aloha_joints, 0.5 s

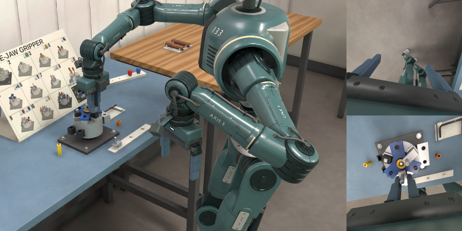R joints 88 18 -99 80 -91 80 98, 508 -52 135, 1 -1 -100, -58 -82 0, 15. L joints -44 66 65 135 91 -115 61, 232 420 238, -1 -1 -100, 58 -82 0, 110. Torso joints 481. Base. Camera 273 1456 945, -2 -87 -48, -100 1 3
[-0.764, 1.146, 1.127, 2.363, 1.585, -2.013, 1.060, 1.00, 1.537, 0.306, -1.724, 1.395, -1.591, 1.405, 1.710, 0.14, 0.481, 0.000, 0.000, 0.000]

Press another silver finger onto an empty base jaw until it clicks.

[-0.764, 1.151, 1.124, 2.360, 1.585, -2.010, 1.062, 1.00, 1.514, 0.302, -1.734, 1.380, -1.606, 1.385, 1.703, 0.07, 0.481, 0.000, 0.000, 0.000]
